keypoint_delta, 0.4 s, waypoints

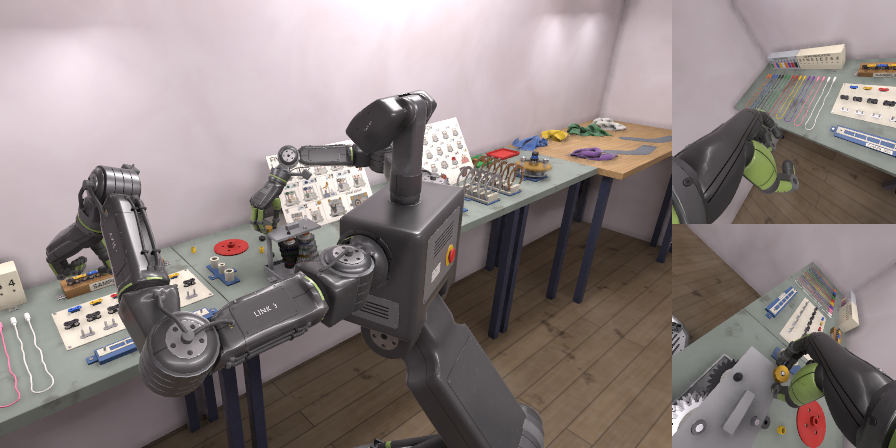R -210 615 1312, -1 100 0, -69 0 -72, 27, tips 15 26 124, 24 67 126, 6 68 125, -10 40 66, -22 39 59. L -456 449 751, 0 98 18, 100 0 0, 23, tips 17 -20 107, 16 -73 108, 6 -44 74, -10 -40 66, -22 -39 60. Base. Camera 769, 0 42 91, 100 1 0

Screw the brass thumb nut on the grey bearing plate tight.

R500500500485500484515500515t503525492i498484496m499486496r500500497l500500498 L500500500505500500496500500t500500500i500500500m500500500l501500499 B500500500
